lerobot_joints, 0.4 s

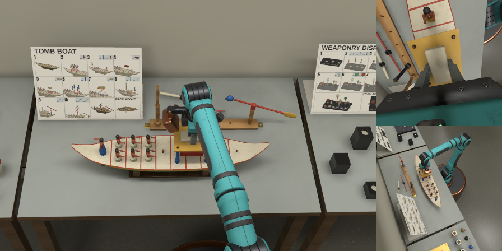R joints -2 -22 110 0 92 -77, 426 14 191, -1 0 -100, -98 18 0, 41. Camera -588 331 1696, 57 -17 -81, -22 -97 5
{"j1.pos": -2.4, "j2.pos": -22.0, "j3.pos": 109.7, "j4.pos": -0.2, "j5.pos": 92.5, "j6.pos": -77.4, "grip.pos": 38}

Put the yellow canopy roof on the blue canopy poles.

{"j1.pos": -2.3, "j2.pos": -21.9, "j3.pos": 109.5, "j4.pos": -0.2, "j5.pos": 92.7, "j6.pos": -77.5, "grip.pos": 49}
